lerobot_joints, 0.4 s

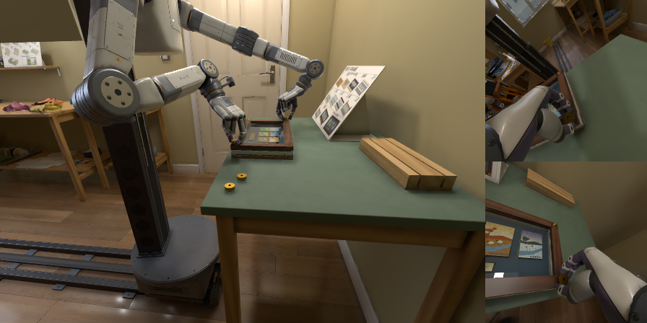R joints -6 36 -48 132 -19 -104 95, 311 -207 862, 0 0 -100, 72 -69 0, 17, tips 17 29 124, 24 62 126, 6 61 125, -11 43 56, -22 42 51. L joints 67 -5 -90 19 91 -104 -162, 554 95 862, -1 1 -100, 99 -12 -1, 17, tips 16 -29 124, 24 -62 125, 6 -62 125, -10 -43 56, -22 -42 50. Torso joints 809. Base. Camera 302 -887 1078, 4 92 -40, 100 -6 -3
{"right_j1.pos": -6.0, "right_j2.pos": 36.4, "right_j3.pos": -48.4, "right_j4.pos": 131.9, "right_j5.pos": -18.8, "right_j6.pos": -104.5, "right_j7.pos": 94.8, "right_grip.pos": 18, "right_thumb_x.pos": 16.7, "right_thumb_y.pos": 29.2, "right_thumb_z.pos": 124.4, "right_index_x.pos": 24.1, "right_index_y.pos": 61.8, "right_index_z.pos": 126.4, "right_middle_x.pos": 6.4, "right_middle_y.pos": 61.1, "right_middle_z.pos": 125.1, "right_ring_x.pos": -10.6, "right_ring_y.pos": 42.8, "right_ring_z.pos": 55.6, "right_little_x.pos": -22.0, "right_little_y.pos": 41.6, "right_little_z.pos": 50.8, "left_j1.pos": 66.7, "left_j2.pos": -4.6, "left_j3.pos": -89.6, "left_j4.pos": 19.4, "left_j5.pos": 91.2, "left_j6.pos": -104.4, "left_j7.pos": -161.5, "left_grip.pos": 18, "left_thumb_x.pos": 15.6, "left_thumb_y.pos": -29.4, "left_thumb_z.pos": 124.1, "left_index_x.pos": 23.9, "left_index_y.pos": -62.2, "left_index_z.pos": 124.7, "left_middle_x.pos": 5.6, "left_middle_y.pos": -61.5, "left_middle_z.pos": 125.3, "left_ring_x.pos": -10.1, "left_ring_y.pos": -43.3, "left_ring_z.pos": 55.5, "left_little_x.pos": -21.8, "left_little_y.pos": -41.7, "left_little_z.pos": 50.4, "t1.pos": 808.7, "forward.pos": 0.0, "left.pos": 0.0, "turn_left.pos": 0.0}

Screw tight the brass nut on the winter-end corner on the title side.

{"right_j1.pos": -5.3, "right_j2.pos": 40.8, "right_j3.pos": -50.5, "right_j4.pos": 133.4, "right_j5.pos": -17.2, "right_j6.pos": -98.7, "right_j7.pos": 90.7, "right_grip.pos": 4, "right_thumb_x.pos": 16.6, "right_thumb_y.pos": 31.7, "right_thumb_z.pos": 123.9, "right_index_x.pos": 23.6, "right_index_y.pos": 60.3, "right_index_z.pos": 125.9, "right_middle_x.pos": 6.3, "right_middle_y.pos": 60.2, "right_middle_z.pos": 124.6, "right_ring_x.pos": -10.8, "right_ring_y.pos": 43.1, "right_ring_z.pos": 55.2, "right_little_x.pos": -21.2, "right_little_y.pos": 40.7, "right_little_z.pos": 51.7, "left_j1.pos": 66.5, "left_j2.pos": -1.2, "left_j3.pos": -87.9, "left_j4.pos": 23.1, "left_j5.pos": 94.8, "left_j6.pos": -102.4, "left_j7.pos": -153.0, "left_grip.pos": 4, "left_thumb_x.pos": 14.8, "left_thumb_y.pos": -31.9, "left_thumb_z.pos": 123.6, "left_index_x.pos": 23.9, "left_index_y.pos": -61.7, "left_index_z.pos": 124.7, "left_middle_x.pos": 5.6, "left_middle_y.pos": -60.7, "left_middle_z.pos": 124.8, "left_ring_x.pos": -10.4, "left_ring_y.pos": -42.8, "left_ring_z.pos": 55.7, "left_little_x.pos": -21.4, "left_little_y.pos": -41.7, "left_little_z.pos": 50.4, "t1.pos": 809.1, "forward.pos": 0.1, "left.pos": 0.0, "turn_left.pos": 0.0}
